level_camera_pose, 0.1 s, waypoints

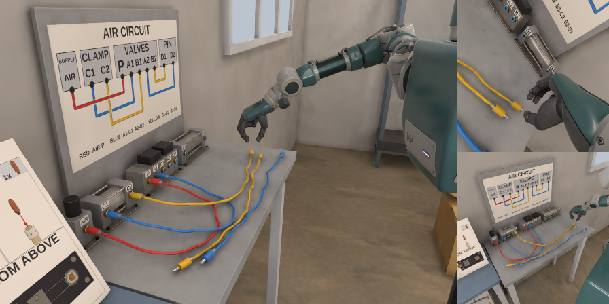R 82 394 1121, 0 98 18, -100 -2 9, 22, tips 15 29 124, 24 65 125, 6 66 125, -10 40 66, -21 39 60. Base. Camera 454, 0 37 93, 100 0 0
R520598530500598518400498509022t500500500i500500500m500500500r500500500l500500500 B500500500

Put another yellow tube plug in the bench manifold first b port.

R520599530500598518400498509023r500500499l500500501
